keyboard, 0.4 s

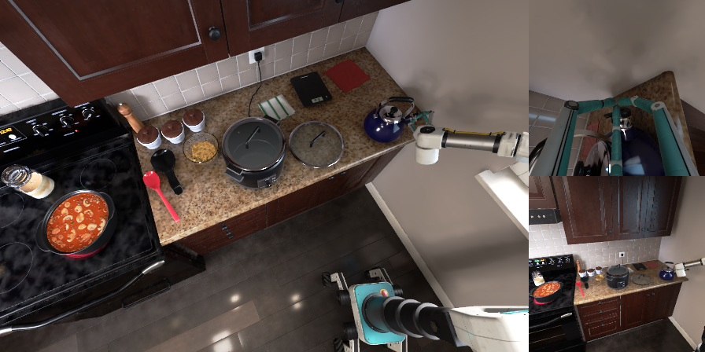R 714 963 742, 37 34 87, -14 94 -31, 5, tips 0 -9 199, 7 4 200, -8 3 200. Base. Camera 1099, -2 91 42, 100 2 0

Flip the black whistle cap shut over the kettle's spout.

> a8 r40 s19 k2 q2 z10 thumb 0 -3 0 index 3 1 0 middle -2 3 -1
